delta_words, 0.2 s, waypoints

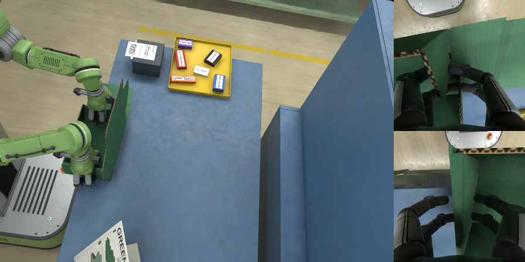R -197 1224 528, 7 100 -1, 12 0 99, 42, tips 19 -25 130, 18 33 135, -18 30 130, -18 -12 130. L -170 1234 768, 18 98 -4, 31 -1 95, 0, tips 19 -13 127, 18 -26 133, -18 -6 129, -18 10 128. Base. Camera 2064, 12 85 51, 99 -13 0

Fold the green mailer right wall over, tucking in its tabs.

R right 1 down 1 tipaway 0 close 42t500518491i500467484m500471484r500525480 L left 2 down 10 away 1 tipaway 1 cw 1t500486484i500524492m500510495r500489495 B500500500
